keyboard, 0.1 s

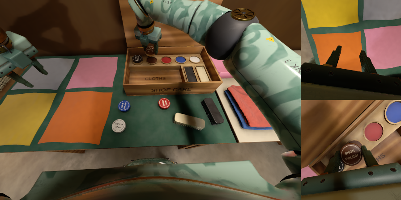R 2 327 495, 14 95 27, 89 0 -46, 54. L -391 257 237, -21 98 6, 31 1 95, 50. Base. Head -3 60. Camera 1199, 0 87 50, 100 0 0

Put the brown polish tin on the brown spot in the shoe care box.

R> a1 f1 w1 x8
